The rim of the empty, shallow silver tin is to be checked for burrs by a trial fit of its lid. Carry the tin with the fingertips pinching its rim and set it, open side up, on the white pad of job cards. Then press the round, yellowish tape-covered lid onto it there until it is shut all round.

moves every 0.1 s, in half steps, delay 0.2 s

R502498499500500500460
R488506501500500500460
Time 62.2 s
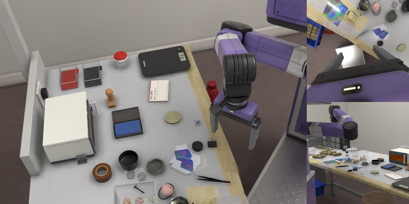C545 R537723428500600500419500558110e548688505

R467516506500500500460
R446528510500500500460
R426540512500500500460
R415546515501500502473
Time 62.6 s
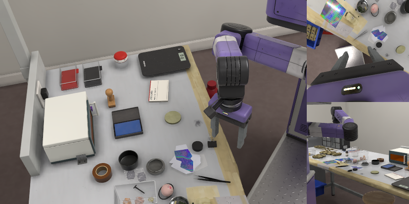C545 R530727430501600500419501558053e548691505

R411548515
R410550514499500503500
R410552514e491528484
R408552515e489526481
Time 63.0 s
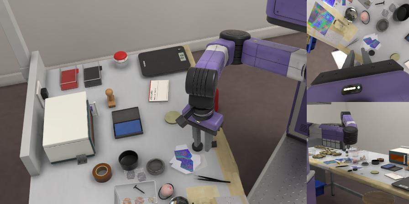C545 R510738433501600500419501558026e548697504

R411554515
R417552514
R428550511
R442544508
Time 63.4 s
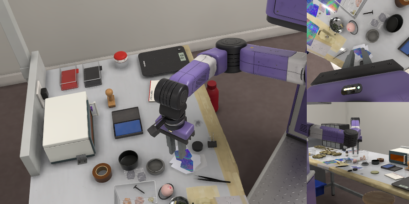C545 R493749436501600500419501559026e545701500

R457534505
R475518503
R491504501
hold
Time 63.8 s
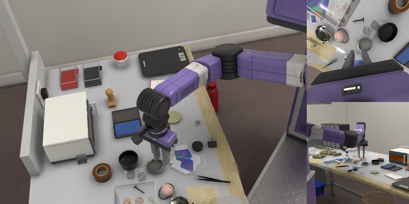C545 R481759438501600500419501558026e542704495

hold
R502498499
hold
hold
R503494498
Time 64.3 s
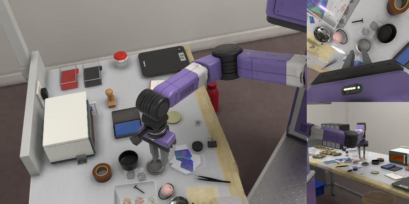C545 R480759438500600500419500558026e542704495

hold
hold
R500500500
R500512500
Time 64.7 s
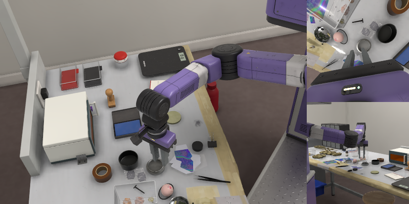C545 R481759438500600500419500558026e542704495

R501524502500498500500
R501530502
R500532500
R500528500
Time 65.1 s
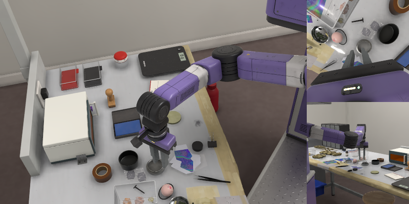C545 R480764438500600500418500558026e543706495

R501522502
R501516502
R502510499
hold
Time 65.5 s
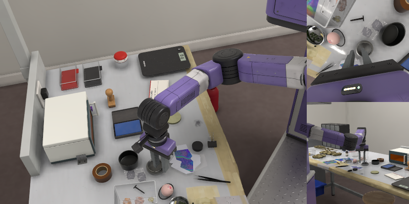C545 R480769438500600500418500558026e543709494

hold
R500498500500500500474
hold
hold
hold
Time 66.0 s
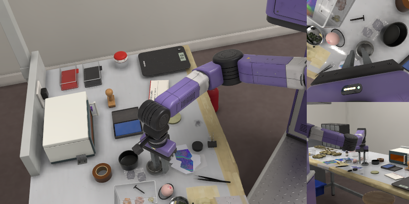C545 R480770438500600500418500558016e543709494

hold
hold
R502482503
R503464508
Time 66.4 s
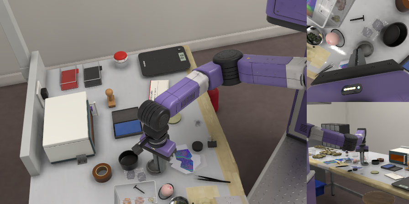C545 R480770438500600500418500558005e543709494

R503452522
R503448539
R504456565
R506472586
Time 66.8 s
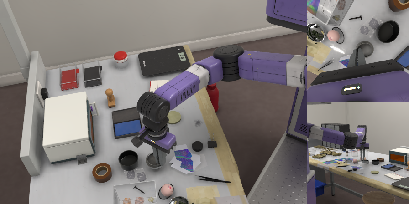C545 R480761443500600500418500558005e545705498

R507484598
R506494600
R506498600e541500538
R508496599e541500535
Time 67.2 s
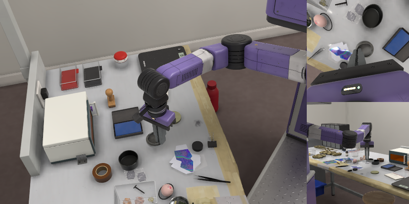C545 R481758464500600499418500558005e553702508

R508496599e539498532
R506498600
R506498600503502501500
R506496600
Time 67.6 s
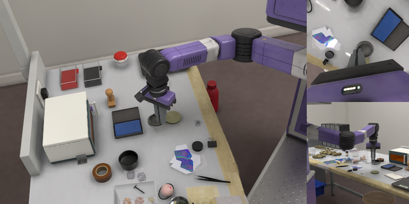C545 R483758486500600499418501558005e562702515

R506496600
R506496600
R506498600
R507500598
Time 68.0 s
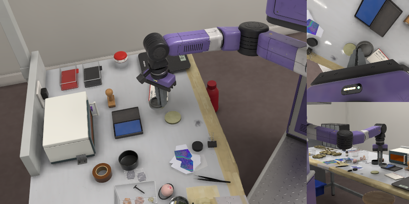C545 R484758506500600500419500558005e567700518

R505500589
R505502577
R503504561e501508497
R502506542e495520493
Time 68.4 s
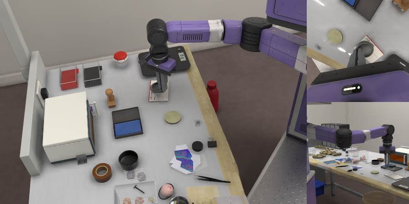C545 R485758527500600500419500558005e569697521

R504504519
hold
hold
hold
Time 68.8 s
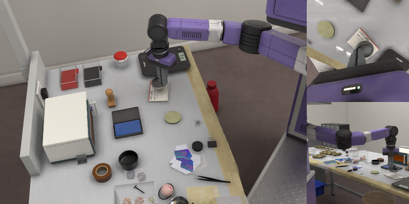C545 R485760535500600500419500558005e569699520

R498510497
R495524496
R496530498
R499526498
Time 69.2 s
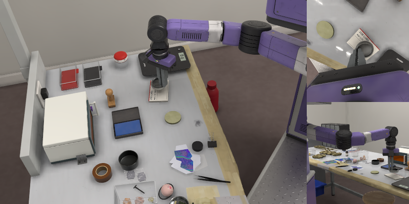C545 R485763535500600500419500558005e568700519

R499518498
R501512497
R502508499
R502502499500500500521
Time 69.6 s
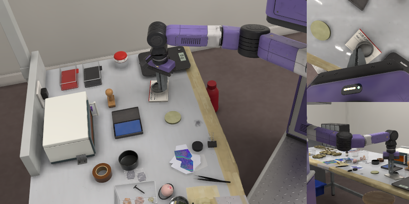C545 R484768534500600500419500558005e568703519

R502498499
hold
hold
hold
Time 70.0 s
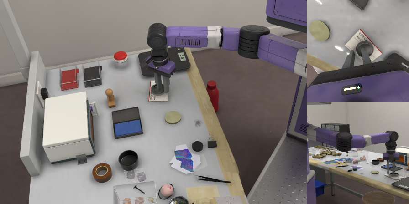C545 R484768534500600500419500558026e568703518

hold
R502480496
R504462488500500500540
R510462462498500501540
R518472431498498501540
R525484412500498500540
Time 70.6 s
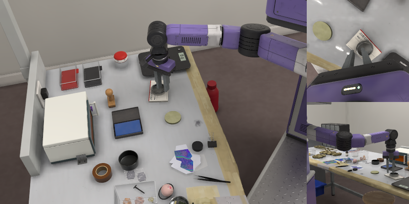C545 R484765533500600500419500558026e568701519

R525494402500500500526
R524500405
R521504415e503528493
R518508431
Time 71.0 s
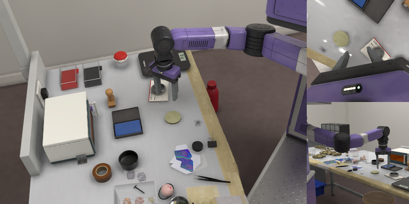C545 R489761513499600501418499558083e574705521

R512506450
R507504475
hold
R502498499
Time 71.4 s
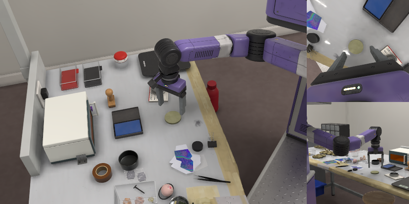C545 R492763500499600500419499558086e574709520

hold
R502498499
R502508499
R501520497
R501526497
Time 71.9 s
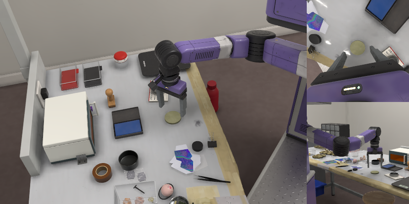C545 R492763499500600500418500558086e574710520

R501528497
R501524497499500498500
R501518497
R500512500
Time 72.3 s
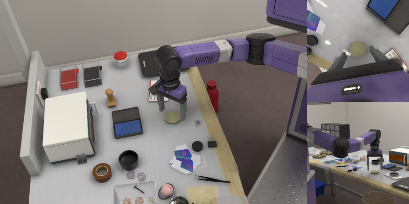C545 R492769499500600500418500558086e574712519

R500508500
R502504499
R502500499
hold
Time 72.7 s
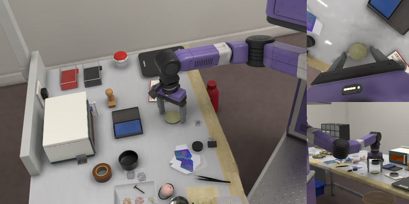C545 R492773499501600499418501558086e574714518

R500496500501500502460
R500496500501500502460
R502498499500500500460
R502498499500500500460
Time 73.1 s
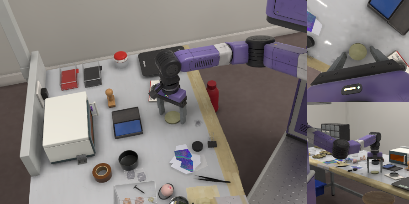C545 R492773499500600500418500558085e574714519

R502498499500500500460
R503498501500500500490
R503498501500500500490
R502498499500500500490
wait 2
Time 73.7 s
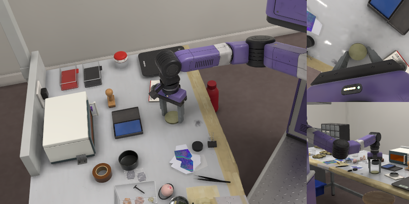C545 R492773499500600500418500558065e575714519

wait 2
R499484503
R497466507
R495450513
R491442526
R481444547
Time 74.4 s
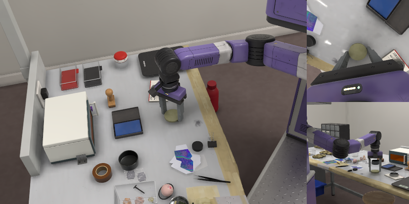C545 R492768500500600500418500558065e574710519

R473452567500502500500
R468468580
R466482584
R469492578
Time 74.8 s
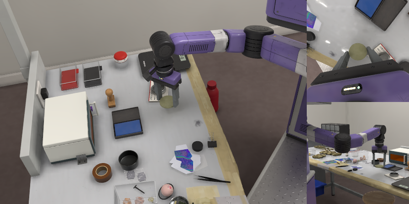C545 R487757512501600499419501558065e569701520

R475496569
R479498554
R485498537
R494498519
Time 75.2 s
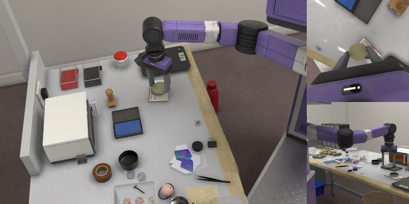C545 R481756527501600499419501558065e564697518

R499498506
hold
hold
R502506510
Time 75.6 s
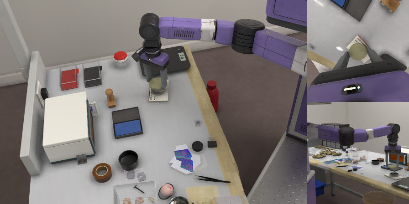C545 R478756532500600500419500558065e562695516

R503516522
R504524524
R504528519
R502528513501500502500
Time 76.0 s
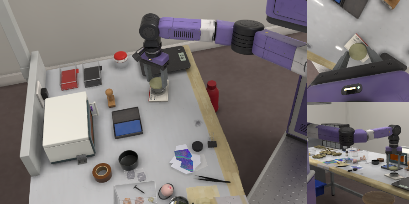C545 R479760536500600499419501558065e561696516

R502524506
R501518502
R502514499
R502512499
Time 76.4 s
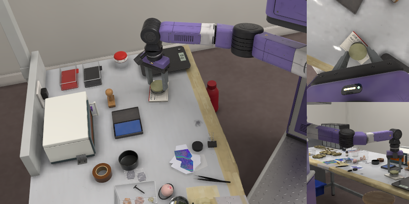C545 R479766538500600500419500558065e561698515

R502508499
R502508499
R502510499
R502512499
R502510499
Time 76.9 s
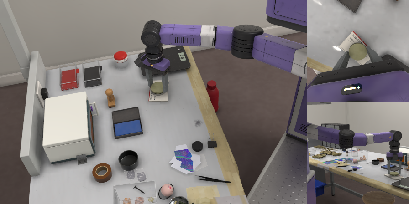C545 R479768538500600500419500558065e561700515

R502498499
R502490499
R501480497
R498474494
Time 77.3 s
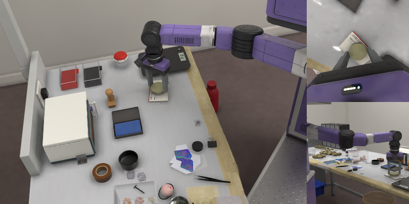C545 R479768538500600500419500558065e561700515

R499482496
hold
hold
hold
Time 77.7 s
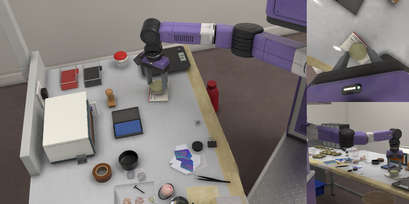C545 R479765537500600500419500558065e561698515

R503504501500498500500
R504510502
R504512502
R501510502
R501506502
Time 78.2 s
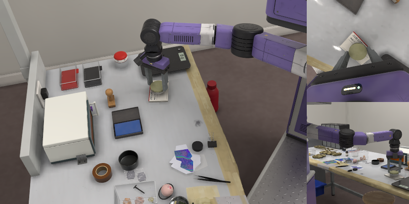C545 R479766538500600500418500558065e561699515

R502502499502500499521
hold
hold
hold
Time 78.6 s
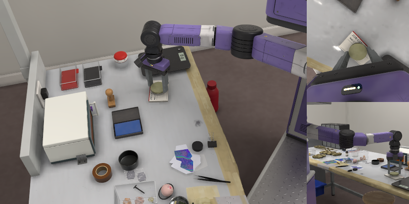C545 R479768538500600500418500558067e561699515

R502494499
R502476499
R502456499501500502524
R501436497
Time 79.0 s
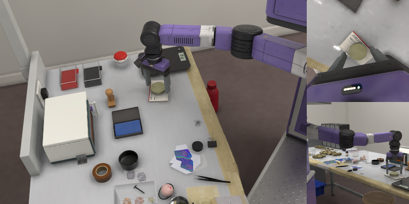C545 R479767538501600500418500558086e561698515

R498424494e494472502
R496424491e489470498
R494432487
R494446487
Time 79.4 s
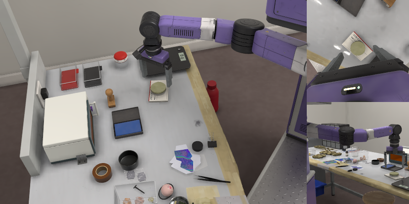C545 R478753537500600501418499558110e561692516

R495462489e487492492
R498480494
hold
R502496499
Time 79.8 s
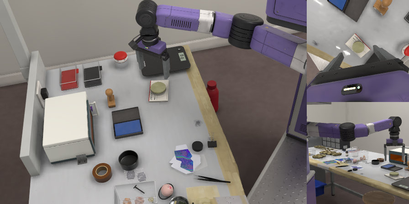C545 R477743535500600501418499558110e559689515

R502496499
hold
hold
hold
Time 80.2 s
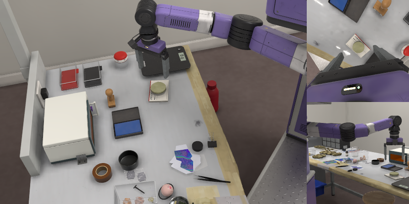C545 R477743535500600501418500558110e558689515

hold
hold
hold
hold
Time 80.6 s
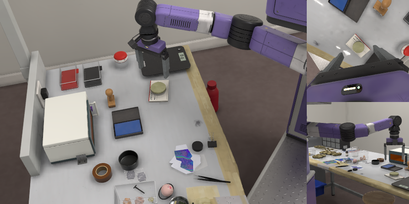C545 R477743535500600501418500558110e558689515

done
